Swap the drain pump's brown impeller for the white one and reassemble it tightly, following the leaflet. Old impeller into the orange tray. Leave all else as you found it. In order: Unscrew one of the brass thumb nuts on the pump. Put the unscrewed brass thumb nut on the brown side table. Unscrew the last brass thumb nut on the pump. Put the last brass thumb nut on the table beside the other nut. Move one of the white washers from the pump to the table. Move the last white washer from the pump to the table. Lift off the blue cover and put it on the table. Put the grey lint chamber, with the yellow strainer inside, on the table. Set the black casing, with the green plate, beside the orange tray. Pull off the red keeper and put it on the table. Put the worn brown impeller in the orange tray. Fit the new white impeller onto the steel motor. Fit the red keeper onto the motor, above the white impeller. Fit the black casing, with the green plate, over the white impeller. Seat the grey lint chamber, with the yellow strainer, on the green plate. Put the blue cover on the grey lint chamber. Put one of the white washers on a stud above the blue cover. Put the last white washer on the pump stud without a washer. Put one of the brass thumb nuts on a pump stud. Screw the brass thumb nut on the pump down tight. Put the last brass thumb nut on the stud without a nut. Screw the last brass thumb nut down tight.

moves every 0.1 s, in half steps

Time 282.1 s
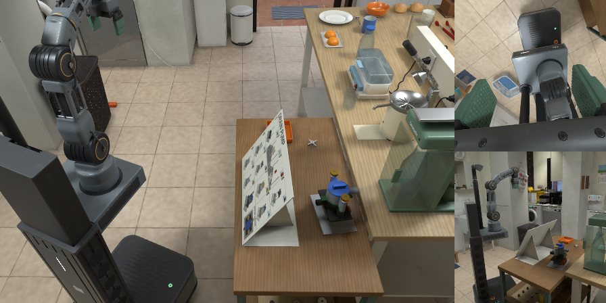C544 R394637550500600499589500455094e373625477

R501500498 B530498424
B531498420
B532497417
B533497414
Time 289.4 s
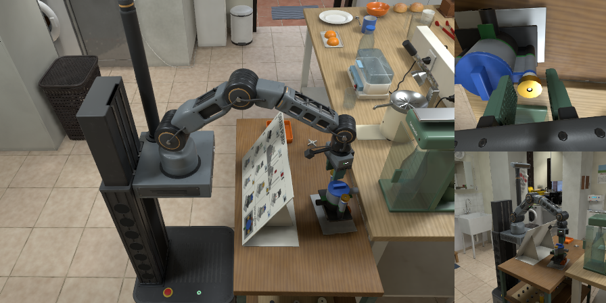C544 R582734463500600500476500597038e504654480

hold
R500498500500500500462
hold
R500500500
hold
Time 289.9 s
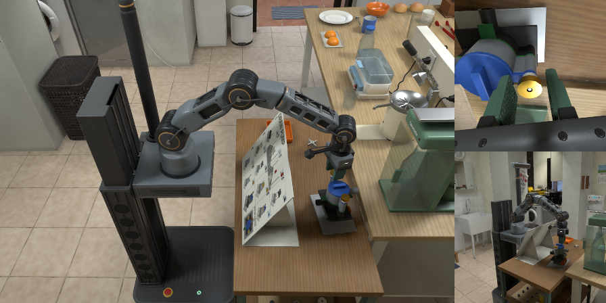C544 R582734463500600500476500597034e504654480

hold
hold
hold
hold
R500500500500450500500
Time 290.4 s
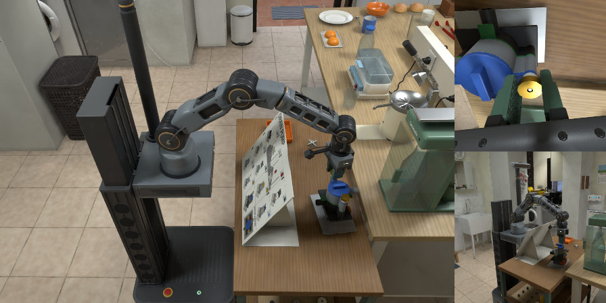C544 R582734463500600500475500597026e504654480

R499500502500400500500
R499500502498380499500
R499500502497378501500
R500500500497378501500
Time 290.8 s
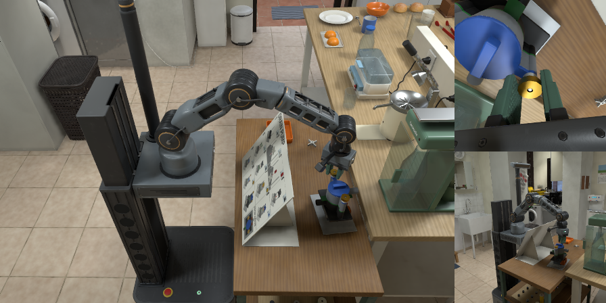C544 R582734464500600501420500560026e504654480

R500500500498376499500
R500500500498378499500
R498500499498378499500
R500500500498378499500
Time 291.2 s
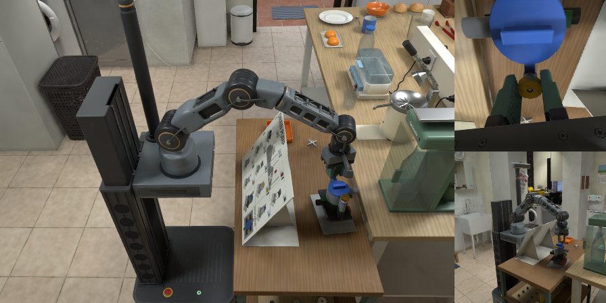C544 R582734464500600500407500464026e504654480

R500500500498378499500
R500500500498378499500
R500500500498378499500
R500500500498378499500
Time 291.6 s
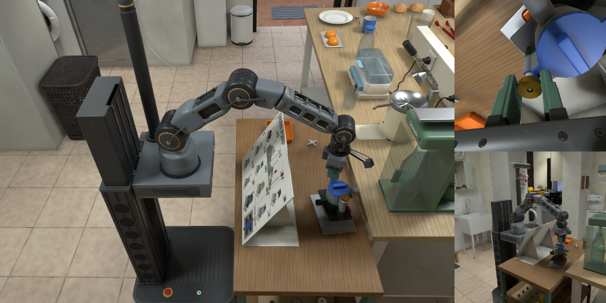C544 R582734463500600500469500405026e504654480

R500500500497376501500
R500500500497376501500
R500500500497378501500
R500500500497378501500
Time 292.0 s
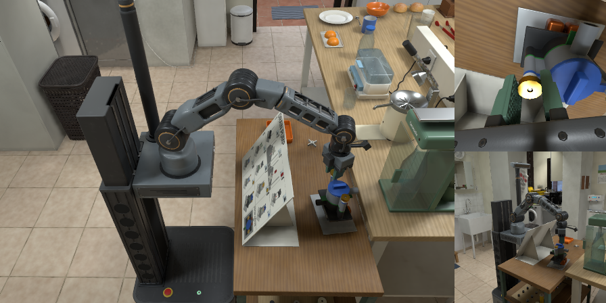C544 R582734463500600501555500416026e504654479

R500500500497378501500
R500500500496378500500
R500500500497378498500
R502500501498378499500
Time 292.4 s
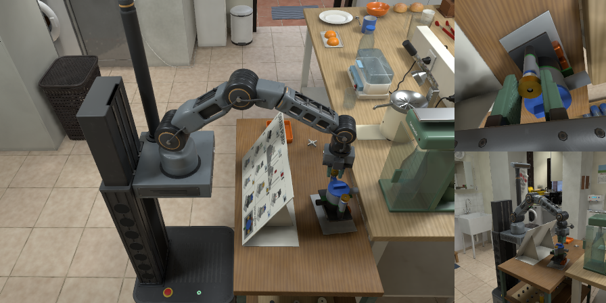C544 R582734463500600500599500490026e504654480

R502500501498378499500
R502500501498378499500
R502500501498386499510
R500500500500428500509
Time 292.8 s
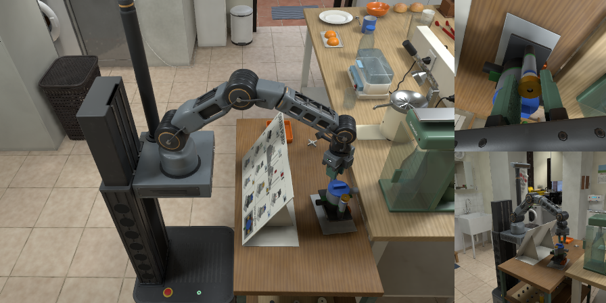C544 R582734463500600500578500563026e504654480

R500500500500472500500
hold
hold
hold
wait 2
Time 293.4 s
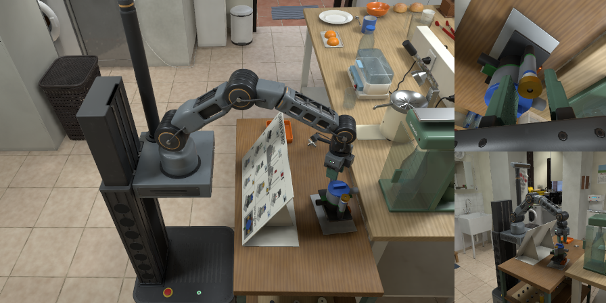C544 R582734463500600500562500578035e504654480

R500500500500550500500
R500500500500600500500
R500500500501620498500
R499500502503620499500
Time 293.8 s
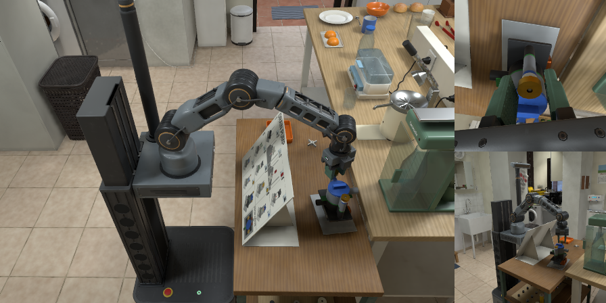C544 R582734463500600500595500532035e504654480

R500498500503622499500
R500500500502622501500
R500500500502622501500
R500500500502622501500
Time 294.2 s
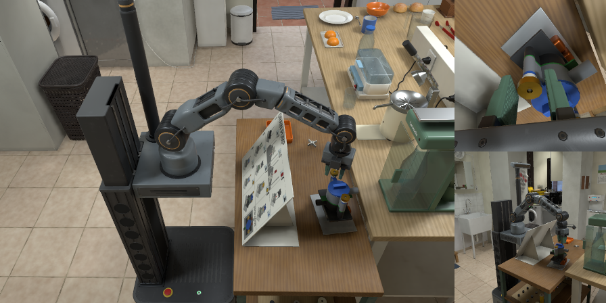C544 R582734463500600500585500447035e504654480

R500500500500624500500
R500500500500622500500
R500500500501620498500
R500500500503622499500
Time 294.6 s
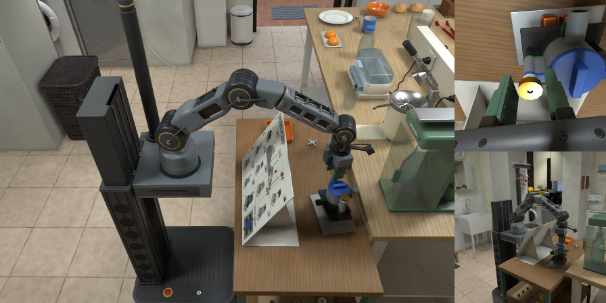C544 R582734463500600500511500401035e504654480

R500500500503622499500
R500500500502622501500
R500500500502622501500
R500500500501622498500
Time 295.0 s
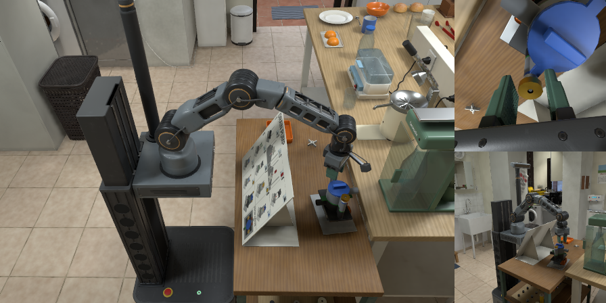C544 R582734463500600500438500422035e504654480

R500500500501622498500
R500498500502622501500
R500500500502622501500
R500500500501622498500
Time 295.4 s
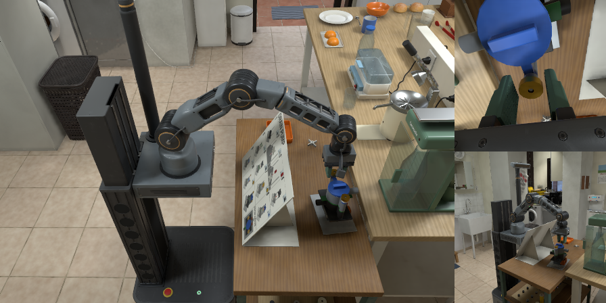C544 R582734463500600500401500511035e504654480

R499500502501622498500
R500500500503622499500
R500500500502622501500
R500500500502614501484
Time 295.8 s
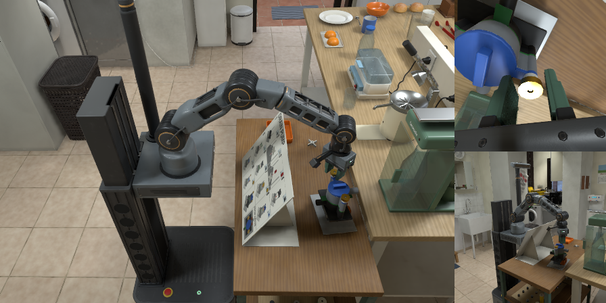C544 R582734463500600500446500584035e504654480

R500500500500572500500
R500500500500528500500
hold
hold
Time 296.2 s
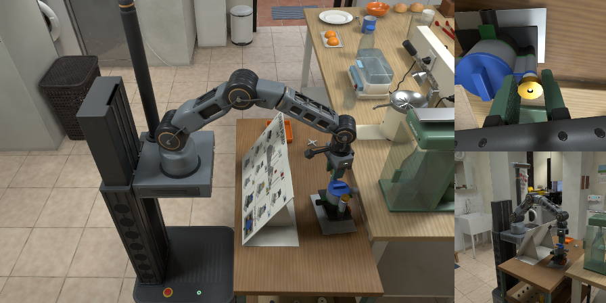C544 R582734463500600500476500597026e504654480

hold
hold
hold
R500500500498450499490
R500500500498400499500
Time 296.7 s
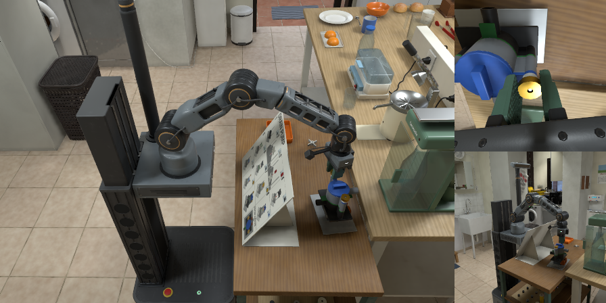C544 R582734463500600500463500593025e504654480

R500500500498380499500
R500500500498378499500
R500500500498378499500
R500500500498378499500
